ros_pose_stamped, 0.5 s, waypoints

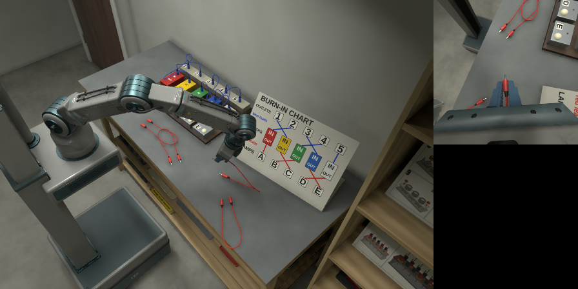R 420 -430 140, -17 39 -91, 91 42 1, 11. Base. Camera -138 -1042 1164, 44 49 -75, 74 -67 -1
pose: {position: {x: 0.4204, y: -0.4302, z: 0.1398}, orientation: {x: -0.526, y: -0.822, z: -0.120, w: 0.181}}
gripper: {position: 0.0109}
base: {forward: 0.0000, left: 0.0000, turn_left: 0.000}

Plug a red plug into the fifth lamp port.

pose: {position: {x: 0.4601, y: -0.3588, z: 0.2252}, orientation: {x: -0.311, y: -0.950, z: -0.010, w: 0.036}}
gripper: {position: 0.0060}
